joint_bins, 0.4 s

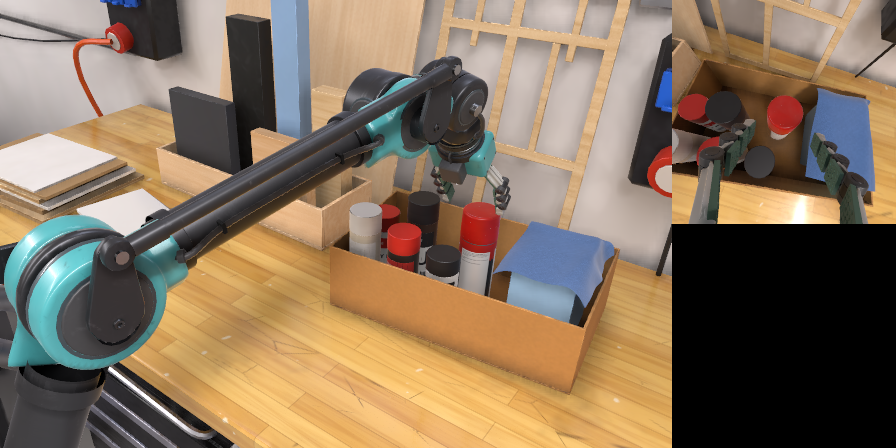R joints -35 27 80 11 57 -19, 867 468 248, 36 44 -83, 78 -63 0, 77. Camera 542 -395 714, 10 86 -50, 99 -12 0

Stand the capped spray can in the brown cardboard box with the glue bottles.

129 126 121 128 128 127 170
